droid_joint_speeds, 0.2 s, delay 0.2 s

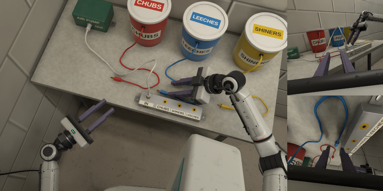R joints 43 23 -38 88 -107 77 -42, 534 -22 58, 13 68 -72, -98 19 0, 36. L joints -24 18 18 110 113 -52 90, 434 224 71, 73 -68 1, -68 -73 -1, 36. Torso joints 334. Base. Camera 122 62 1065, 35 3 -94, 9 -100 0

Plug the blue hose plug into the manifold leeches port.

[-0.07, -0.11, -0.09, -0.12, -0.12, -0.20, -0.05, 0.72, 0.00, 0.00, 0.00, 0.00, 0.00, 0.00, 0.00, 0.72, 0.001, 0.000, 0.000, 0.00]
